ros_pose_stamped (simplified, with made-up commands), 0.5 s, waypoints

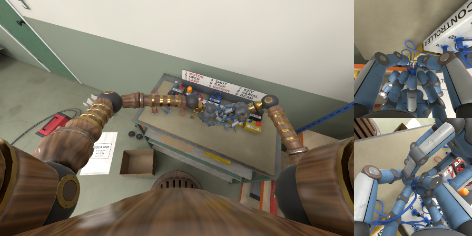R 535 -310 162, 3 72 -69, 100 -2 2, 60, tips 0 -39 179, 15 0 181, -1 40 179, -13 0 180. L 536 -283 147, 0 -70 -71, 71 50 -50, 34, tips 0 26 179, 26 0 179, -1 -27 179, -27 -1 179. Base. Head 0 60. Camera 103 -4 918, 50 0 -87, 0 -100 0
right_pose: {position: {x: 0.5347, y: -0.3096, z: 0.1620}, orientation: {x: -0.655, y: -0.646, z: -0.287, w: 0.267}}
right_gripper: {position: 0.0601}
right_thumb: {thumb_x: 0.0000, thumb_y: -0.0394, thumb_z: 0.1792}
right_index: {index_x: 0.0150, index_y: -0.0001, index_z: 0.1808}
right_middle: {middle_x: -0.0010, middle_y: 0.0403, middle_z: 0.1793}
right_ring: {ring_x: -0.0130, ring_y: -0.0002, ring_z: 0.1801}
left_pose: {position: {x: 0.5361, y: -0.2826, z: 0.1469}, orientation: {x: 0.353, y: 0.855, z: -0.350, w: 0.145}}
left_gripper: {position: 0.0338}
left_thumb: {thumb_x: 0.0000, thumb_y: 0.0263, thumb_z: 0.1787}
left_index: {index_x: 0.0260, index_y: 0.0003, index_z: 0.1787}
left_middle: {middle_x: -0.0009, middle_y: -0.0272, middle_z: 0.1790}
left_ring: {ring_x: -0.0270, ring_y: -0.0013, ring_z: 0.1786}
base: {forward: 0.0000, left: 0.0000, turn_left: 0.000}
head: {pan: -0.001, tilt: 1.047}

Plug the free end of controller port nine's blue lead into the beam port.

right_pose: {position: {x: 0.5346, y: -0.3090, z: 0.1620}, orientation: {x: -0.654, y: -0.647, z: -0.287, w: 0.267}}
right_gripper: {position: 0.0579}
right_thumb: {thumb_x: 0.0000, thumb_y: -0.0386, thumb_z: 0.1784}
right_index: {index_x: 0.0014, index_y: -0.0001, index_z: 0.1733}
right_middle: {middle_x: 0.0000, middle_y: 0.0386, middle_z: 0.1794}
right_ring: {ring_x: 0.0029, ring_y: -0.0001, ring_z: 0.1708}
left_pose: {position: {x: 0.5356, y: -0.2578, z: 0.1577}, orientation: {x: 0.354, y: 0.855, z: -0.350, w: 0.145}}
left_gripper: {position: 0.0340}
left_index: {index_x: 0.0262, index_y: 0.0003, index_z: 0.1788}
left_middle: {middle_x: 0.0012, middle_y: -0.0270, middle_z: 0.1788}
left_ring: {ring_x: -0.0312, ring_y: 0.0002, ring_z: 0.1805}
head: {pan: 0.001, tilt: 1.048}
